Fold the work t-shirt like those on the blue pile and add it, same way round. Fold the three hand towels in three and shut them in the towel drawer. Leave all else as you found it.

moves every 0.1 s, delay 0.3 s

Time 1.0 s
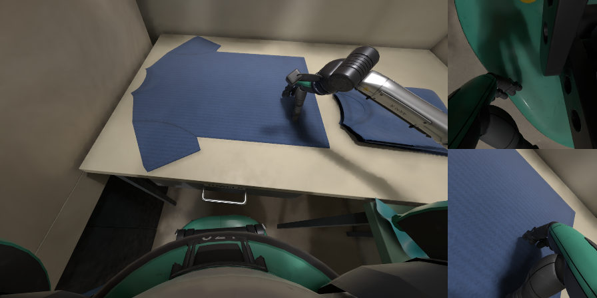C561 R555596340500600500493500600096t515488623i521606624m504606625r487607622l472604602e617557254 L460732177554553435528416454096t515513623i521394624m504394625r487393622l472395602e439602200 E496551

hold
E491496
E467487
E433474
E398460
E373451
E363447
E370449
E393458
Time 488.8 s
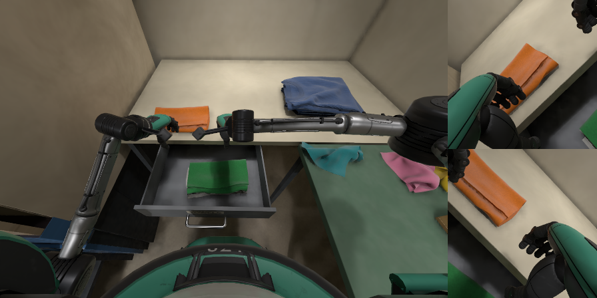C554 R495609338497599513476487596062t515509624i521585625m504585625r487586622l472588609e586549290 L447609338503599513476513404061t515491624i521415625m504415625r487414622l472412609e415601238 E500549

R469506535502500501500t500497500i500502500m500503500r500503500l500502499e461506508 L467506532502500500500t500503500i500498500m500497500r500497500l500496499
R471511534e460507505 L469511530502500500500
R477513527502500500500i500501500e466507502 L475512524m500499500
R484511519 L482510516
R492506510 L491505508
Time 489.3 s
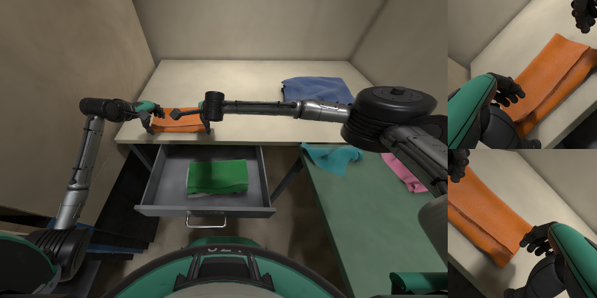C554 R478609356496599515476485596069t515505625i521589625m504589625r487589622l473589609e566549297 L429609356504599515476516404069t515495624i521411625m504411625r487410622l473412609e411596249 E500549

hold
hold
L501500499
hold
hold
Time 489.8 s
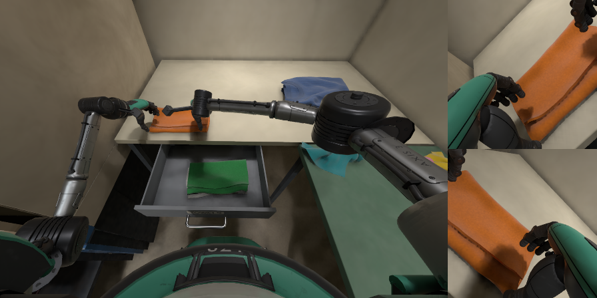C554 R470613365496599516476484596071t515504625i521590625m504590625r487591622l473589609e555552297 L421613363504599516477517404071t515496624i521411625m504410625r487409622l473409609e410594253 E500549

R500504500t500497500i500503500m500502500r500502500l499505498 L500503500t500503500i500497500m500498500r500498500l499497499
R501507500 L501507499
R501511501 L501512499t500502500
R500514501 L501514499
R500516501499500500500 L500515500
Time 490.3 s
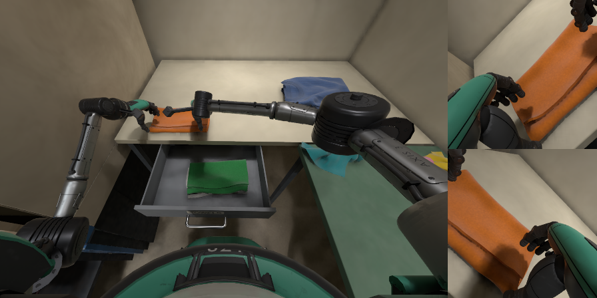C554 R471614365496599516476483596074t515502625i521591625m504591625r487592622l473589609e555552297 L421614363504599516477517404073t515497624i521409625m504409625r487408622l472408608e410594253 E500549

R500515501 L500515499
R500513500 L500513499499500500500
R500509500 L501509499
L501504500
R501504500t501502500i500497500m500497500r500497500l499501500 Lt500498500i500503500m500503500r500502500l501503501
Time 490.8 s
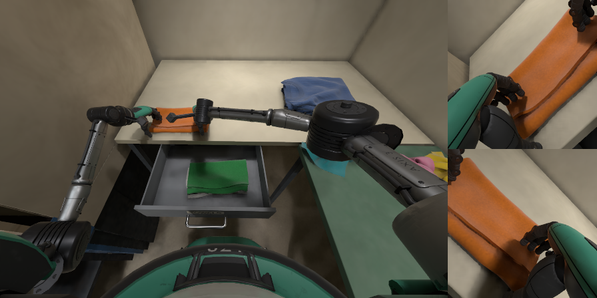C554 R471621366496599515476484596076t515501625i521592625m504592625r487592622l473590609e553556296 L422621363504599516477517404075t515498624i521408625m504408625r487407622l472406607e411595251 E500549

R500504502501500500500t501503500m501499500r500494500l500498500 L500503502501500500500t501496500m500501500r500507500l501506502
R500504504502500500500t501512500i499493500m501496500r500494500 L500503503502500500500t501488501i499507501m500503500
R499504505t501524500i499488501m500494500r500495500l500497500 L501503504502500499500t502476499i499511500m500506499r500505500l500504501
R500504505503501501500t502528499i500487500m500492500r500497500l499498500 L501504505502500499500t502474499i499512500m500507500r500503500l500503500
R499504505503500501500t502529495i500484498m500489499r500494500l499494500 L501503506503500499500t502472495i500515498m500511499r500505500l500505500
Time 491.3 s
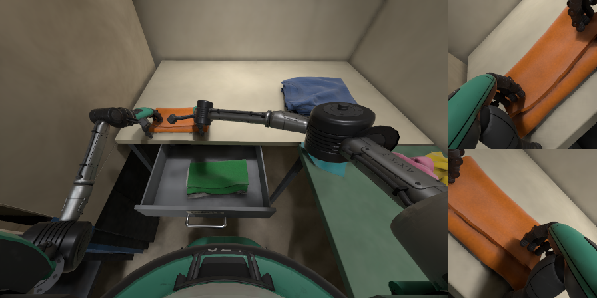C554 R470622366496599516476484596075t514501624i521590625m504590625r487588622l473589609e552557296 L422622363504599516476516404073t514498624i521411625m504410625r487412622l473410609e411596252 E500549

R500503505503500501500t502521494i500485497m500486498r500489500l500490500 L501501505503500499500t501481495i500515498m500513499r500510500l500509500
R500501504504500500500t500509497i500489498m500488499r500486500l500487500 L501500503503500499500t500493498m500511499r500513500l500512500
R500500503504500500500t499499501i500494500l500490500 L501500503504500499500t499502501i500505500m500507500r500511500l499508500
R499500503504500501500t499493503i500499501m500498501r500496500l500496500 L500500503504499499500t499508502i500500501m500503500r500505500l500505500
R499501503504500501500t499490503i500502501e500499501 L500501503504499499500t499511503i500497501m500501501l500501500
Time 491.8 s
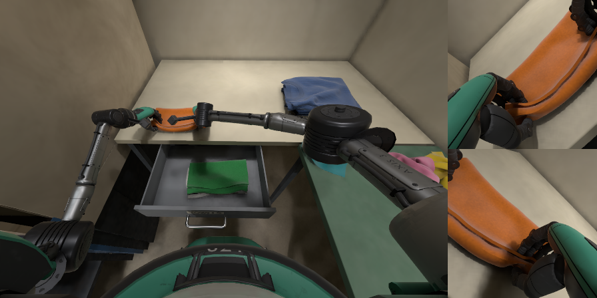C554 R470623368495598520477480595020t517537620i521570624m504575624r487577622l473579609e551557295 L422623365505598520477520405020t517462620i521430624m504424624r487422622l473420610e412596251 E500549

R500501503504500501500t499488503i500505501r500502500l500502500 L500500503504500499500t499512503i500495501m500500501r500499499l500499500
R500500504504500501500t499494502i500501501m500499501r500498500l500499500 L501501504505500499500t499505502i500500501m500501501r500502499l500502500
R500502504505500501500t499499500m500500501r500495500l500495500 L501501504506500499500t499501500i500501500m500500501r500504500l500505500
R500503504506500501500t500509498i500494499m500498499 L501503503506500499500t500489498i500507499m500503500r500505500l500506500
R500504504507501502500t501520494i500489497m500495498r500496500l500496500 L501503504507500498500t502477493i500512497m500506498r500504500l500505500e506504495
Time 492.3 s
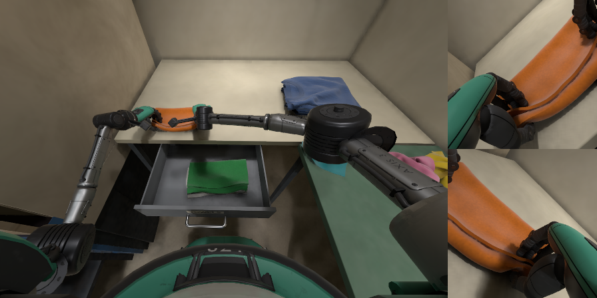C554 R470622370494596527477472593027t516528623i521570625m504572625r487571622l473573609e551557296 L423622367507596527477528407029t516473624i521430625m504428625r487429622l472426610e413597250 E500549

R499502504507501502500t503528489i500484495m500492497 L501502504507500498500t503472489i500516495m500509497r500503500
R500501502505500501500m500493498r500498500l500498500 Lt502479491i500513496m500508498r500504500l500503500
Rt502517493m500494499r500498500l500498500 L500500500t501487495i500510497m500505499l500503500
Rt501514495i499488497r500497500l500498500 Lt500491497i499509498r500503500
R500500501t501515494i499487496m500495499l500498500 Lt501489496i499511497m500505499r500503500l500503500
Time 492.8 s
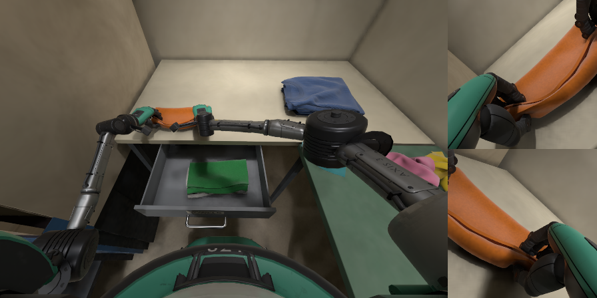C554 R469623372491592537478462590009t517541620i521564624m504567624r487566622l473567609e552560294 L423623369509592537478539410006t517458620i521438624m504435624r487435621l472433610e415599247 E500549

Rt502518492i499484495m500493498r500497500l500497500 L500500501t501486494i499513496m500506499r500503500
Rt502519491r500497499 L500500501t501483493i500514495m500506498l500502500
R500500501i499483495m500493498 Lt502481492i500516495m500507498r500502500l500502500
Rt502520491l500499500 Lt502481491r500502500
Rm500493498r500498500l500499500 Lt502480490i499517494m501508497r500503500l500502500
Rt502521490i499482494m501492497r500497500l500498500 Li499518494m501508497
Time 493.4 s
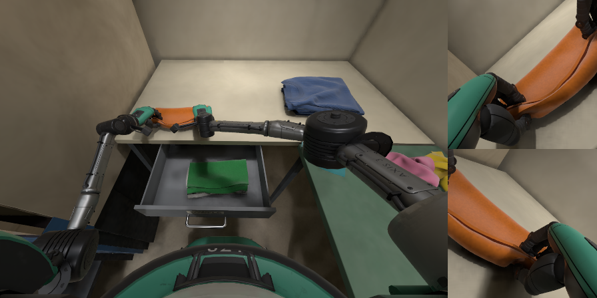C554 R469623372491592538478461589008t517542621i521564625m504565624r487562622l473563609e552560295 L423623370509592538478539410005t517457621i521438625m504437624r487440622l472438610e415599247 E500549

Rt502521490
Lt501479490m500508497r500502499l500501500
Rm500492497r501497500 Li498518493m500509497r500502499l500502500
Rt502522490 Lt501478489r500503500
hold
Ri499481493r500498499l500499500 Lt502477489i499519493
Rt502522489
Rm500491497
Lm501509497l500501500
Lr501502499
Ri500480493r500497499 L500500501i499520492
R500496501l500499500 L500495501t502477488m500510496
R500490501499500500500 L500489502
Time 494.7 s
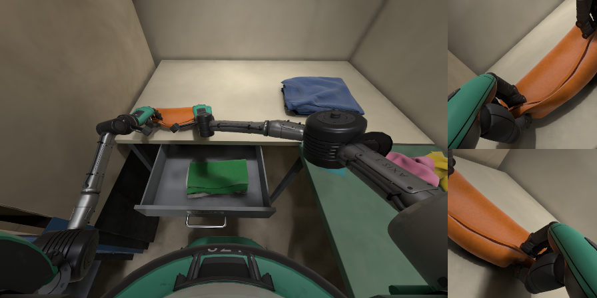C554 R469622372491592538478461589006t516542622i520564625m503563625r487560622l473560609e552560295 L423623370509592538478539410003t517457622i521439626m504438625r487443623l472443610e415599247 E500549

R500481501498500500500t502523489 L500481503499500500500
R501475501498500500500 L500475503498500501500
R501472501498500499500i499480493 L501472503497500501500r500502500
R502472501497500499500e505482505 L502472503497500501500
R503472501497500499500m501491497e506481505 L502472504497500501500t502476488
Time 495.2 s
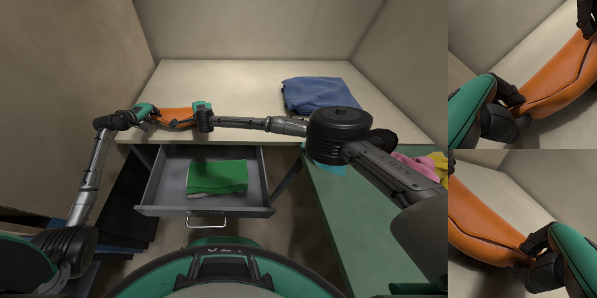C554 R469617372491593536478463590006t517542622i521564626m503563625r487559622l473559609e553558295 L423617370509593537478538410003t517457622i521439626m504439625r488444622l472443610e414598248 E500549

R505473501497500499500t502524488r500498500l500499500e507483504 L503473504497500500500
R506474500497500500500e508485503 L505474502497500500500l500501500
R508474498497500500500i499480493r500498500 L506474499497500501500
R511476494497500499500 L509476495497500501500
R513479489497500499500t502525488 L512479491
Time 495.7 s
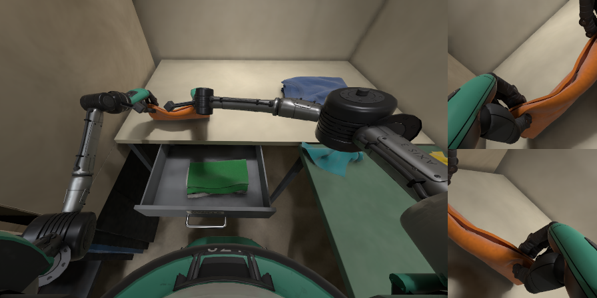C554 R471604373493594532477467592006t517542622i521563626m504562625r487558622l473558609e556550297 L424604372508595532478533408003t517457622i521439626m504439625r488445622l472443610e413594255 E500549

R515481487498500499500i498480492m500491496r501498499 L514482488498500501500
R515484486498500500500 L514484487498500501500
R513488488498500500500t502526487i498479492l499499500 L513488489498500500500
R509492490m501491496r500498499 L509492491
R504496495499500499500 L505496495
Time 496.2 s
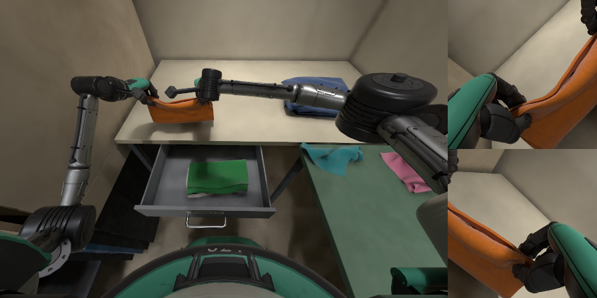C554 R477593368493596528477471593006t517541622i521563626m504562625r487557622l473558609e564544298 L430593368506596528478528407003t517457622i521439626m504439625r488446622l472444610e412592259 E500549

R501499498
R500500500
Rr500498500
hold
hold
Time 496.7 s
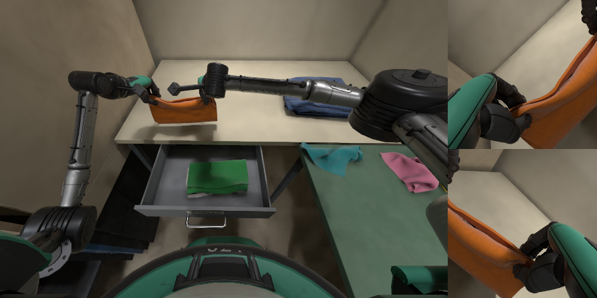C554 R480590365494596526477473593006t516541622i520563626m504561625r487557622l472557609e569542297 L433590365507596527478527406003t517457622i521439626m504439625r488446622l472444610e412593259 E500549

hold
hold
hold
hold
hold
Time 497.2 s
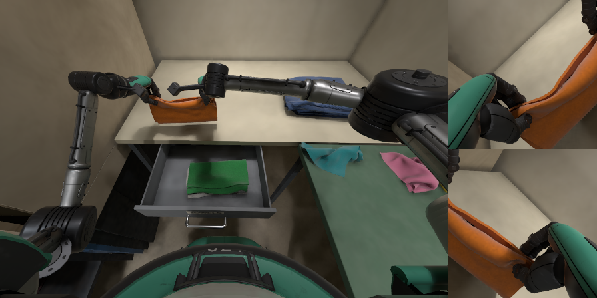C554 R480590365494596526477473594006t516541623i520563626m504561625r487556622l472557609e569542297 L433590365507596526478527406003t517457622i521439626m504439625r488446622l472444610e412593259 E500549

hold
hold
hold
hold
hold
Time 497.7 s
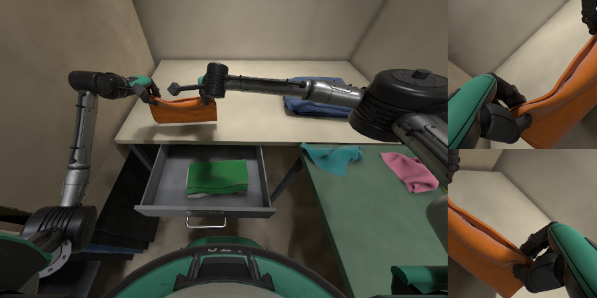C554 R480590365494596526477473594006t516541623i520563626m504561625r487556622l472557609e569542297 L433590365507596526478527406003t517457622i521439626m504439625r488446622l472444610e412593259 E500549

hold
hold
hold
hold
R505499496 L504499495
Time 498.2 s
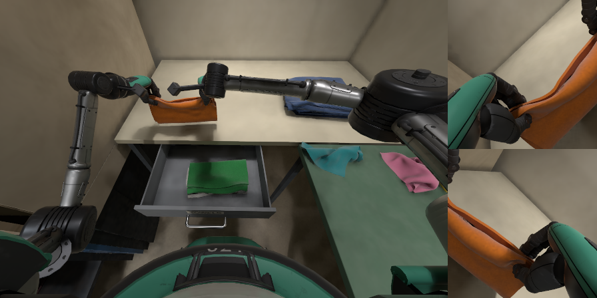C554 R480590365494596526477473594006t516541623i520563626m504561625r487556622l472557609e569542297 L433590365507596526478527406003t517457622i521439626m504439625r488446622l472444610e412593259 E500549

R510498491 L509499491499500500500
R517498485e520495495 L516499485
R521498481499500500500 L520497481
R523498479 L522498479499500501500
R523499478 L522499479
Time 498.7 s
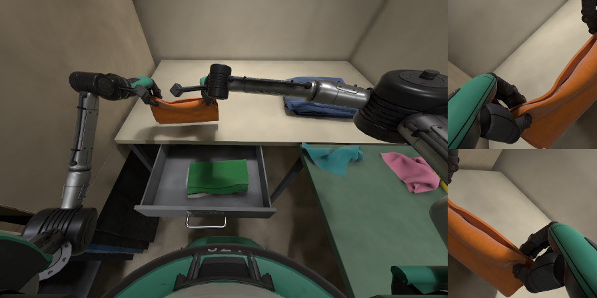C554 R483590363494596526477473594006t516541623i520563626m504561625r487556622l472557609e571542296 L436590363507596526478527406003t517457622i521439626m504439625r488446622l472444610e413593258 E500549

R523499479 L522499479
R522499480 L522499479
R522500479499501499500 L522500479499500500500
R523502479e522497488 L522501479
R523504479499500500500 L522503480
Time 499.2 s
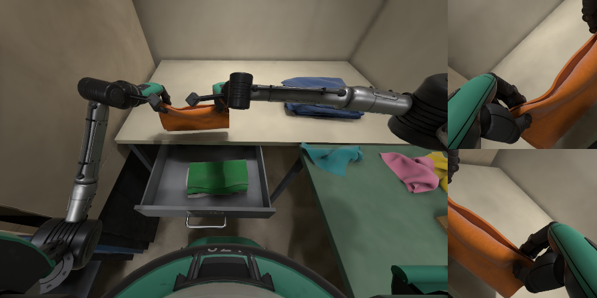C554 R494589352494596526477474594006t516541623i520563626m504561625r487556622l472557609e584541292 L447590352506597525477526406003t517457622i521439626m504439625r488446622l472444610e415597253 E500549

R523506481 L522506481
R522509481 L521509481
R521513481 L521512481
R519516482 L519515482
R517518484 L517517484
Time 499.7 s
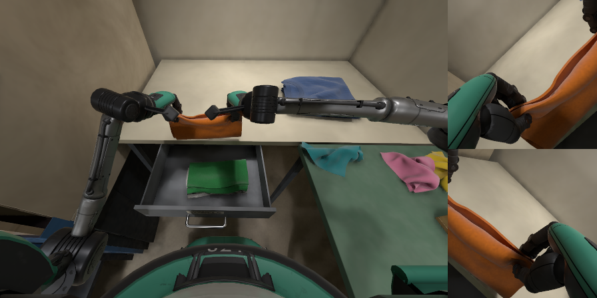C554 R506591342494597525477474594006t516541623i520563626m504561625r487556622l472557609e597541285 L458591342506597525477525406003t517457622i521439626m504439625r488446622l472444610e418600248 E500549

R511522486e509506490 L511522486e505506478
R506526489 L506526489
R502529493 L501529493
R501530496 L500530496
R500530497500500499500 L500530497
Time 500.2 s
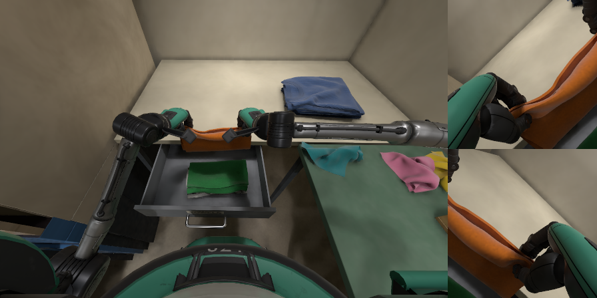C554 R514601334494597525477475594006t516541623i520563626m504561625r487556622l472557609e605544277 L466600334506597524477525406003t517457622i521439626m504439625r488446622l472444610e421603238 E500549

R500530496 L500530496
R500529493e496512500 L500529493
R501528490501500501500e498512497 L499528489501500500500
R500526485502500501500e499513496 L499526485502500500500
R500525481 L500525482502500499500
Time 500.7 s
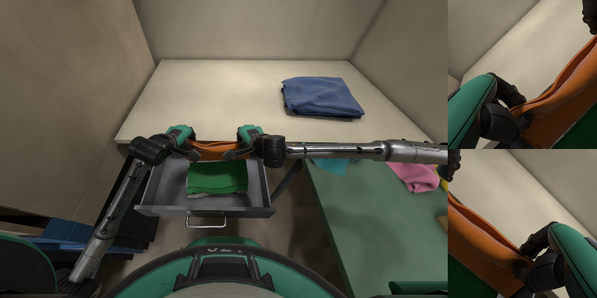C554 R514616331494597524477475594006t516541623i520563626m504561625r487556622l472557609e604552276 L467616331506597524477525406003t517457622i521439626m504439625r488446622l472444610e420604228 E500549

R500524480 L500524481501500500500
R500523480499500499500 L499523480499500500500
R500522480497500499500 L500522479497500501500
R500521479496500499500 L500521479496500501500
R501522479495500499500e497508498 L500521480495500501500
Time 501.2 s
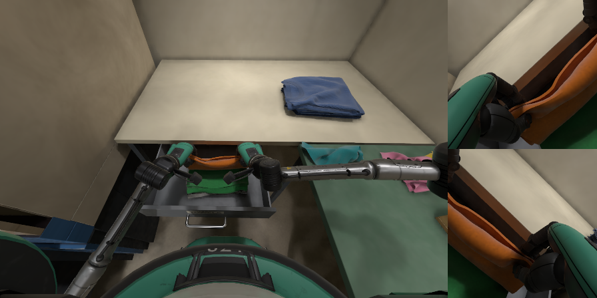C554 R514629323494596526477473594006t516541623i520563626m504561625r487556622l472557609e603558274 L467629323506596526477527406003t517457622i521439626m504439625r488446622l472444610e419603215 E500549

R500522481494500499500e496506500 L500522481494500502500
R500518487494500498500 L500519486494500502500
R500514491 L500514490495500501500
R500507495498500499500 L500507495i499520492
R501503498
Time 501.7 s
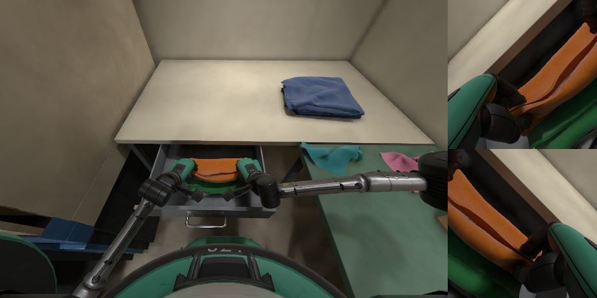C554 R514641312495598518476482595006t516541623i520562626m504561625r487556622l472557609e602563273 L467641312504598518477519405003t517457622i521439626m504439625r488446622l472444610e419601206 E500549

R501500500499501500500
hold
hold
hold
R500499499t502524489i501481493 L499500499499500500500t502478490i500519494m501508497
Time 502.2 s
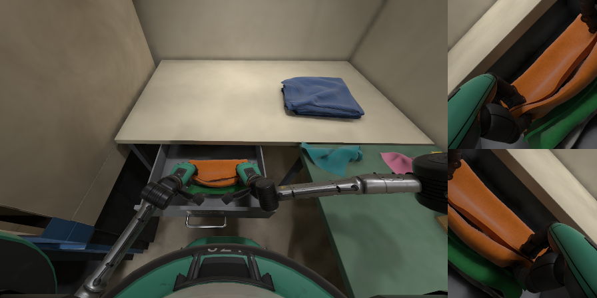C554 R514643310497599515477485596006t516541623i520562626m504561625r487556622l472557609e601565273 L467643310504599515477516404003t517457622i520439626m504439625r488446622l472444610e419601205 E500549

R501499498499500500500t502522490i501482494m500493497 L499500498t501482492i500517494m501507497
R501500497t501515494i500486496m500495498r500500499l500501500 L499499498498500501500t500488495i500513496m500506498r500499500l500498500
R500500497498500499500t498502499i499494498m500498500r500504499l500505500 L500499497t498499500i499506498m500503499r500496500l500495500
R500499497t498492501i499501499m500502500r500508500l501508500 L500499497t498510502i500498499m500498500r500493499l500495499
R500498498t497493501i500499499m501500500r500505500l500505500 L499500497499500500500t498508502i500500499m500500499l500495500
R501499497499500500500t498489501i500504500m500505500r500507500l500507500 L499499497498500500500t498513500i500494499m500494499r500491500l500492500
R501500497498500500500t498493500i500502500m500502500r500502500l500503500 L500499497t498506500i500498500m500499500r500497500l500496500
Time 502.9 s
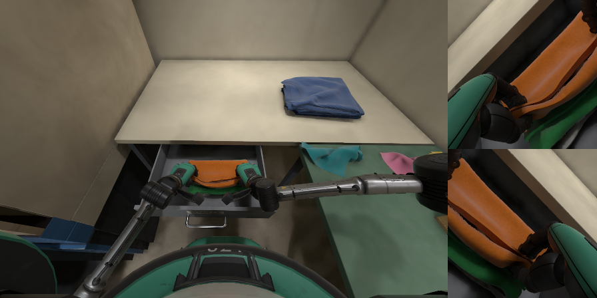C554 R514643309497599513477487596008t517539624i521562626m504561625r487557622l472559609e601565273 L467643309503599513476513404005t517459623i521439626m504439626r488444622l472442610e419601205 E500549

R500500497t499491500i500507500m500507500r500507500l500507500 L500499497499500501500t499507500i500494500m500494501r500494500l500493500
R500499497499500500500t500499500i500501500m500501500r500501500l500502500 L500500497498500501500t500502500i500497500m500497500r500497500l500496500
R500499496498500500500t501496500i500506500m500506500r500506500l500506500 L500499497t501506500i500492500m500492500r500492500l500492500
R500499497t501500500i500502500m500502500r500502500l500502500 L500499497499500500500t501501500i500498500m500498500r500498500l500498500
R500499497499499499500t500494500i500507500m500508500r500508500l500507500 L499499497499500500500t500506500i500494500m500494500r500494500l500494500
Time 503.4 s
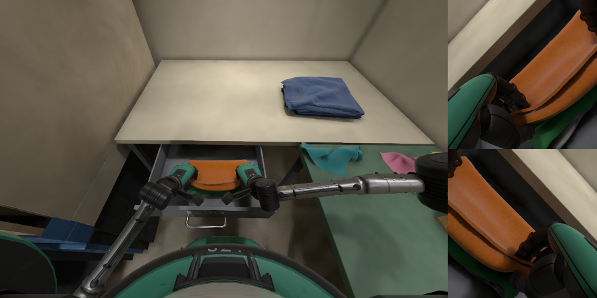C554 R515643308498599511477489597025t514526625i521566626m504566625r487566622l473568609e601564273 L466643308503599511476511403022t514473624i521435625m504436625r488435621l472433609e419600205 E500549

R500499497499499499500t500499500i500501500m500502500r500502500l500502500 L499499497498500500500t500502500i500498500m500498500r500498500l500498500
R500499497498500500500t500494500i500506500m500506500r500506500l500506500 L500499497t500507500i500493500m500493500r500493500l500493500
R500499497t500498500i500501500m500501500r501501500l500501500 L500499497499500500500t500502500i500498500m500498500r500498500l500498500
R500500497499500500500t500493500i500506500m500506500r501506500l500506500 L500500497499500501500t500507500i500494500m500494500r500494500l500494500
R500500497499500499500t500498500i500501500m500501500r500501500l500501500 L500499497498500501500t500502500i500498500m500498500r500499500l500498500
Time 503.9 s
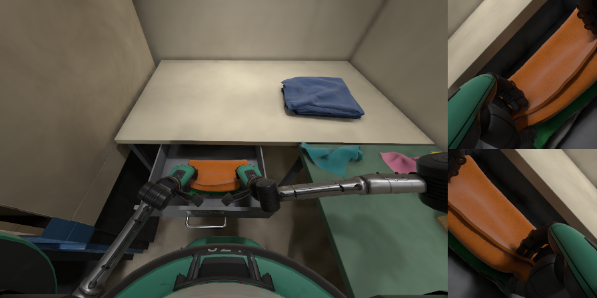C554 R515643306498600509476491597037t515521625i521573626m504573625r487574622l473575609e602564273 L466643306502600508476508403036t515479624i521427625m504428625r488427622l472425609e418600204 E500549

R500499497498500499500t500494500i500506500m500506500r500506500l500506500 L500499497t500507500i500493500m500493500r500493500l500493500
R500498497t500493500i500507500m500507500r500507500l500507500 L500498497499500500500t500507500i500493500m500493500r500493500l501496500
R501493496 L499494497l501496500
R501487496e503493501 L500487497l500497500
R500477498e504489502 L500477498
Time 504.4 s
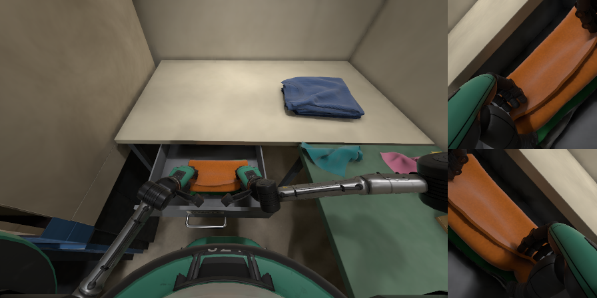C554 R515642305499600506476494597048t515516625i521578626m504578625r488578622l473581609e602564273 L466642305501600506476506403049t515485624i521421625m504421625r488421622l472418610e418600204 E500549

R500469501e506486502 L500469500
R500462506501500500500e507483502 L500462505
R499462509e506483502 L500462508501500500500
R500475507501500500500e504489501 L500475507
R500490502 L499490503501500500500
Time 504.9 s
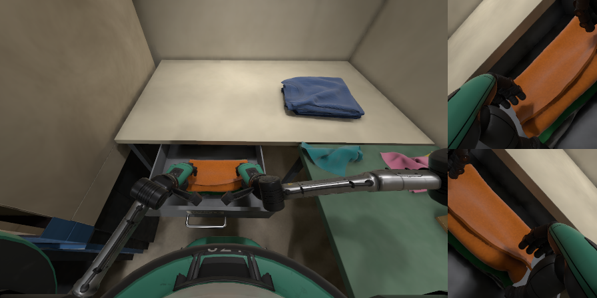C554 R515634303499600506476494597060t515509625i521584626m504584625r488585622l473587609e604560273 L466634304501600506476506403060t515491624i521415625m504415625r488415622l472413609e418600205 E500549

L500499500
hold
B499500500
B491500500
R500500500 B477500500
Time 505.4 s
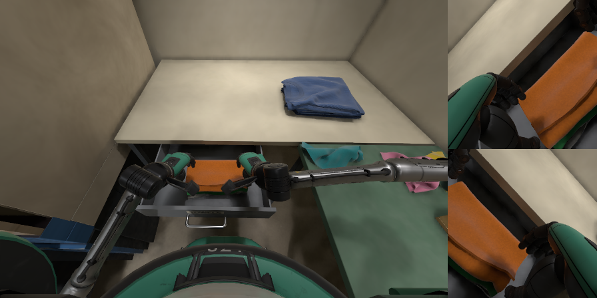C554 R515623306499600507476493597060t515509625i521584626m504584625r488585622l473587609e605555273 L466623306501600507476507403061t515491624i521415625m504415625r488415622l472413610e418601209 E500549

B461500500
B450500501
B445500501
B447500501
B455500500
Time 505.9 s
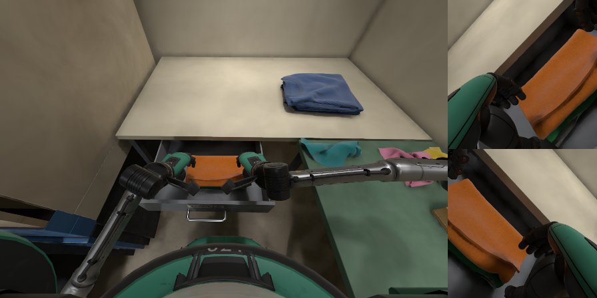C554 R515624305499600506476494597060t515509625i521584626m504584625r488585622l473587609e605555271 L466623305501600506476506403060t515491624i521415625m504415625r488415622l472413610e418601207 E500549

B469500500
B486500500
hold
hold
hold
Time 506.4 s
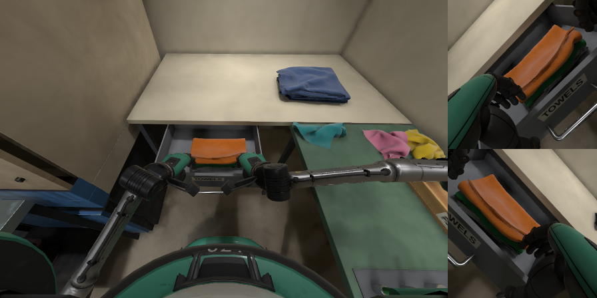C554 R515623306499600507476493597060t515509625i521584626m504584625r488585622l473587609e605555275 L466623306501600508476508403061t515491624i521415625m504415625r488415622l472413610e418602211 E500549

hold
hold
hold
hold
hold
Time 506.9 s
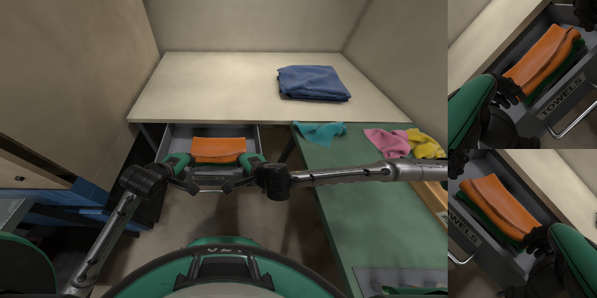C554 R515623306499600507476493597060t515509625i521584626m504584625r488585622l473587609e605555273 L466623306501600507476507403061t515491624i521415625m504415625r488415622l472413610e418601209 E500549

hold
hold
Le493498503
Le481495509
Le473491514
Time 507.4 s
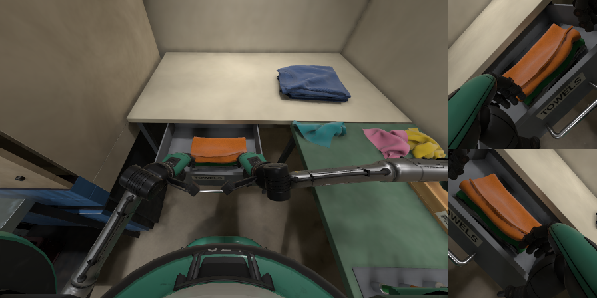C554 R515623306499600507476493597060t515509625i521584626m504584625r488585622l473587609e605555273 L466623306501600507476507403061t515491624i521415625m504415625r488415622l472413610e418601209 E500549

Le471489516
Lt500498500i500501500m500501500r500501500e472487517
L499500499t500494500i500505500m500505500r500505500l500504500e480490511
L498500499500499500500e490494503
L496501498501498499500i500505500m500505500r500505500l500503500e497497496
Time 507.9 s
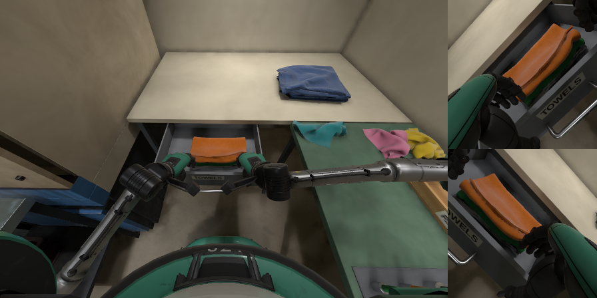C554 R515623306499600507476493597060t515509625i521584626m504584625r488585622l473587609e605555273 L466623306501600507476507403061t515491624i521415625m504415625r488415622l472413610e409598214 E500549

L494502498501497499500t500496500i500505500m500505500r500505500l500503500e498498492
L493503498501496500500i500505500m500505500r500505500l500503500e498498492
L493502498501496500500t500496500i500505500m500505500r500505500l500503500e499497492
L493502498501496500500t500496500i500505500m500505500r500505500l500503500
L492502498501496500500t500496500i500505500m500505500r500505500l500503500
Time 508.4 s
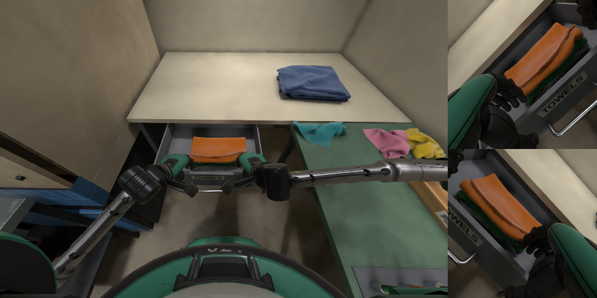C554 R515623306499600507476493597060t515509625i521584626m504584625r488585622l473587609e605555273 L464624305502600508479508403048t515485624i521422625m504422625r488421622l472417610e403595215 E500549

L492502498501496500500t500496500i500505500m500505500r500505500l500503500
L493502498501497500500t500496500i500505500m500505500r500505500l500503500
L493502498501497500500t500496500i500505500m500505500r500505500l500503500
L492502498501496500500t500495500i500505500m500505500r500505500l500504500
L493502498501497500500t500495500i500505500m500505500r500505500
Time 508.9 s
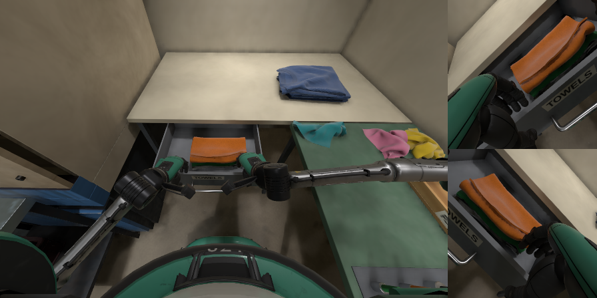C554 R515623306499600507476493597060t515509625i521584626m504584625r488585622l473587609e605555273 L460625304501600510486510401034t515479625i521430625m504430625r488429622l472422610e403594211 E500549

L495501499501498500500t500495500i500505500m500505500r500505500l500504500
L497504498502498500500t500495500i500505500m500505500r500505500l500504500
L497507497504497499500t500495500i500505500m500505500r500505500l500505500
L496513496506497499500t500495500i500505500m500505500r500505500l500505500
L495518496509497500500t500495500i500505500m500505500r500505500l500506500
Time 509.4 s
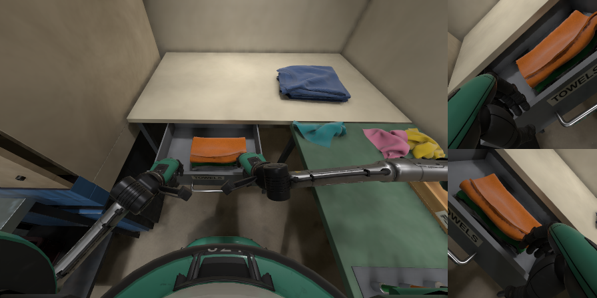C554 R515623306499600507476493597060t515509625i521584626m504584625r488585622l473587609e605555273 L457626304501599512491512401019t515472625i521438625m504438625r488437622l472428610e402592207 E500549

L495521496510496500500t500495500i500505500m500505500r500505500l500506500
L496522496511496500500t500495500i500506500m500506500r500505500l500506500
L498522498511497500500t500495500m500504500r500504500l500506500
L499522500511498500500t500495500l500506500
L500522503511498500500t500498499i499502499m500501499l501507500
